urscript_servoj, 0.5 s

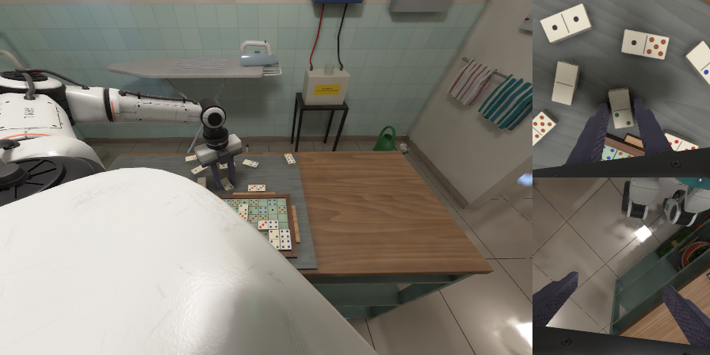R joints 117 52 -90 126 -63 97 -104, 322 -188 271, 0 0 -100, 0 100 0, 128. L joints 85 95 -104 109 84 -72 -83, 322 498 31, 0 0 -100, 99 -14 0, 38. Torso joints 362. Base. Head 49 46. Camera 123 60 532, 46 52 -72, 75 -66 0
servoj([2.0484, 0.9029, -1.5639, 2.2053, -1.1054, 1.6977, -1.8079]) # right
rq_move(0) # right
servoj([1.4812, 1.6582, -1.8078, 1.9028, 1.4682, -1.2637, -1.4564]) # left
rq_move(179) # left
set_torso([0.362])
set_base([0.000, 0.000, 0.0000])
set_head([0.8498, 0.8035])

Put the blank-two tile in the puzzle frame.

servoj([1.4875, 1.6668, -1.7925, 1.9123, 1.4716, -1.2828, -1.4573]) # left
rq_move(206) # left
set_base([0.000, 0.000, -0.0001])
set_head([0.8474, 0.8035])
